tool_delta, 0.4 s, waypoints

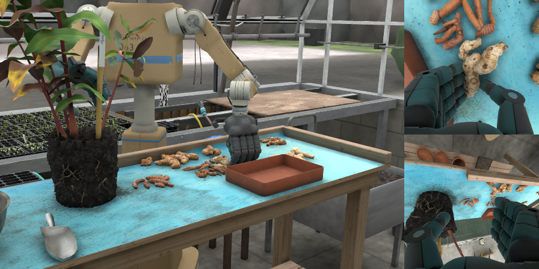R -406 309 1668, 56 80 -20, 61 -24 76, 104, tips 0 -67 181, 43 63 183, 14 63 183, -14 63 183, -43 63 183. L 149 535 1744, 1 100 -2, -40 2 92, 31, tips 0 30 179, 43 -27 184, 14 -27 184, -14 -27 184, -43 -27 184. Camera 563, 0 24 97, 100 -2 0

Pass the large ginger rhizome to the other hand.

R498502502499499498500t500501500i500501500m500501500r500501500l500501500 L500500480500500500485t500480493i500510497m500510497r500510497l500510497
